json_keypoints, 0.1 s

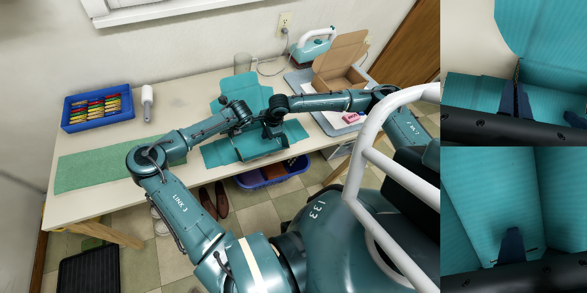R 493 -61 15, 14 0 -99, 99 1 14, 0. L 534 82 63, 40 -1 -91, 0 -100 1, 3. Base. Camera 74 258 705, 52 -15 -84, -31 -95 -2
{"right": {"points": [476.0, -60.3, 133.6, 483.0, -60.8, 13.4, 502.8, -60.5, 16.2]}, "left": {"points": [485.6, 83.2, 172.3, 534.1, 70.6, 62.7, 534.2, 93.7, 62.5]}, "base": [0.0, 0.0, 0.000]}

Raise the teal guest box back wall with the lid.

{"right": {"points": [477.6, -60.9, 117.8, 483.8, -61.6, -2.5, 503.6, -61.6, 0.2]}, "left": {"points": [464.8, 82.1, 152.5, 511.2, 69.6, 41.9, 511.4, 94.2, 41.9]}, "base": [-0.1, 0.0, 0.000]}
